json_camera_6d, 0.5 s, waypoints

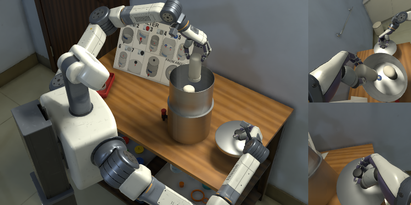R 353 129 1644, -46 6 89, 79 -43 43, 26, tips 14 26 124, 23 68 125, 6 66 125, -10 43 56, -22 41 51. L 169 -184 1608, 2 72 69, -99 -8 11, 41, tips 15 -18 124, 24 -74 126, 6 -74 125, -10 -43 56, -22 -42 51. Camera 1370, -2 -72 -69
{"right": {"position": [0.353, 0.129, 1.644], "rotation": [-0.411, -0.899, -0.154, 0.790, -0.435, 0.433], "gripper": 0.026, "thumb": [0.014, 0.026, 0.124], "index": [0.023, 0.068, 0.125], "middle": [0.006, 0.066, 0.125], "ring": [-0.010, 0.043, 0.056], "little": [-0.022, 0.041, 0.051]}, "left": {"position": [0.169, -0.184, 1.608], "rotation": [-0.135, 0.688, -0.713, -0.991, -0.081, 0.110], "gripper": 0.041, "thumb": [0.015, -0.018, 0.124], "index": [0.024, -0.074, 0.126], "middle": [0.006, -0.074, 0.125], "ring": [-0.010, -0.043, 0.056], "little": [-0.022, -0.042, 0.051]}}

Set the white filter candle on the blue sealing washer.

{"right": {"position": [0.353, 0.129, 1.644], "rotation": [-0.411, -0.899, -0.154, 0.790, -0.435, 0.432], "gripper": 0.012, "thumb": [0.017, 0.049, 0.117], "index": [0.022, 0.054, 0.121], "middle": [0.006, 0.059, 0.123], "ring": [-0.010, 0.042, 0.056], "little": [-0.022, 0.042, 0.050]}, "left": {"position": [0.170, -0.124, 1.666], "rotation": [-0.131, 0.688, -0.714, -0.991, -0.079, 0.106], "gripper": 0.027, "thumb": [0.017, -0.044, 0.117], "index": [0.022, -0.059, 0.123], "middle": [0.006, -0.061, 0.121], "ring": [-0.010, -0.043, 0.056], "little": [-0.022, -0.042, 0.051]}}
